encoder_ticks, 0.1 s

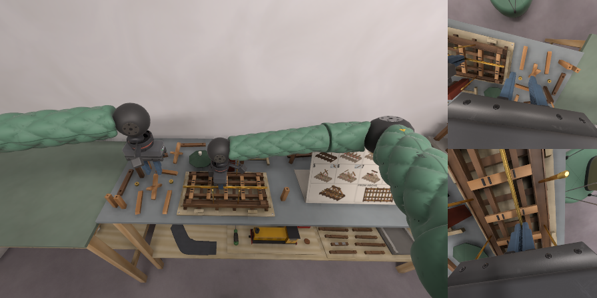R joints 78 28 -100 118 72 -82 2, 581 29 968, 0 -1 -100, -100 -1 0, 3. L joints 87 65 -93 137 84 -87 73, 530 256 1121, 0 0 -100, 0 100 0, 28. Torso joints 829. Base. Head 1 43. Camera 148 7 1593, 73 2 -69, 3 -100 0
2933,2369,909,3390,2870,1120,2065,3,3035,2787,993,3610,3008,1056,2876,28,829,0,0,2048,2064,2537

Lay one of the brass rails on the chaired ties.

2922,2368,904,3383,2856,1128,2064,0,3035,2787,993,3610,3007,1057,2875,28,829,0,0,2048,2063,2537
